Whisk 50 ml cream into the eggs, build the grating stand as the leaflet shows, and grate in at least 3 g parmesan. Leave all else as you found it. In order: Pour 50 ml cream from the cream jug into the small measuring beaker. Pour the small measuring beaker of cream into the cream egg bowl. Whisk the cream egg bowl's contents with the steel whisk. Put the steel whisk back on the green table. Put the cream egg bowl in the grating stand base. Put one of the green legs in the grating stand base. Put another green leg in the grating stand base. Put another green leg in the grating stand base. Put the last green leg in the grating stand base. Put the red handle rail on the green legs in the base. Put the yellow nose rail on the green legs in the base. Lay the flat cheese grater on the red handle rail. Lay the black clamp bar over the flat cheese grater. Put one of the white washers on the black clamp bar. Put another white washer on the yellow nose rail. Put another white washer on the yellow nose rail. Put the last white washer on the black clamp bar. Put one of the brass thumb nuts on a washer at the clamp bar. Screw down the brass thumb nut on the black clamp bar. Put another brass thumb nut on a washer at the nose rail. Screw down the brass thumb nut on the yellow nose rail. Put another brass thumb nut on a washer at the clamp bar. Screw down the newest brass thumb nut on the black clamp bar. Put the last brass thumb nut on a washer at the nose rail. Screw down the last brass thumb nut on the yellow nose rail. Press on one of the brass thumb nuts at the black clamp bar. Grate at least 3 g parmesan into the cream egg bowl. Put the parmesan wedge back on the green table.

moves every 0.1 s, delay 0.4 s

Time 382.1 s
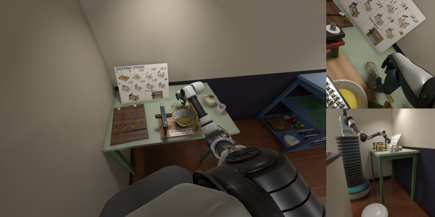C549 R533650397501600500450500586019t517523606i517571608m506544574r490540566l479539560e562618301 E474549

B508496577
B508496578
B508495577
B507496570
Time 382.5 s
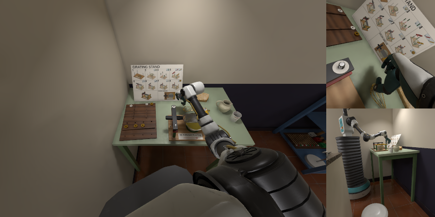C549 R533650397501600500450500586019t517523606i517571608m506544574r490540566l479539560e562618300 E474549

B506496561
B505497550
B504498538
B502499522
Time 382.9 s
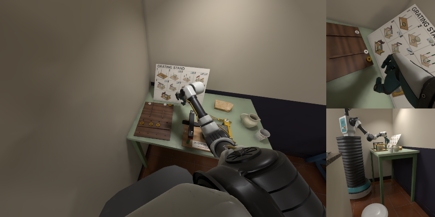C549 R533650397501600500450500586019t517523606i517571608m506544574r490540566l479539560e564618298 E474549

hold
hold
hold
hold
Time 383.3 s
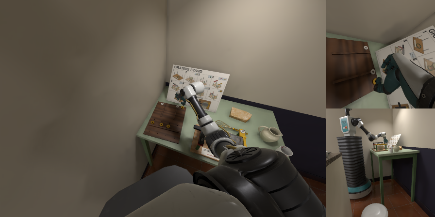C549 R533650397501600500450500586019t517523606i517571608m506544574r490540566l479539560e563618299 E474549

hold
R484491513497504498500
R468486525494508496500
R451490531495513497500
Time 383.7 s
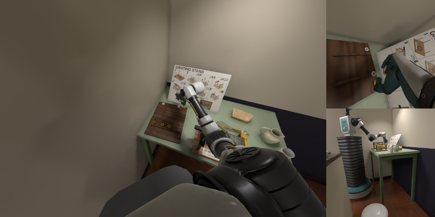C549 R533650397501600500450500586019t517523606i517571608m506544574r490540566l479539560e562618300 E474549

R446505527498515498500
R447520521502517500500
R452528516504518501500
R460538510505517501500
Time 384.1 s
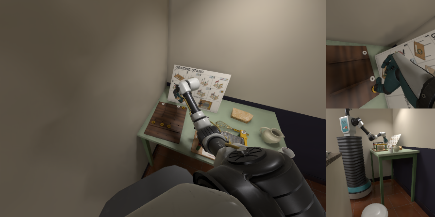C549 R524647404503600495457506590019t517523606i517571608m506544574r490540566l479539560e546615309 E474549

R468543507505516501500
R480532503503510501500
hold
hold
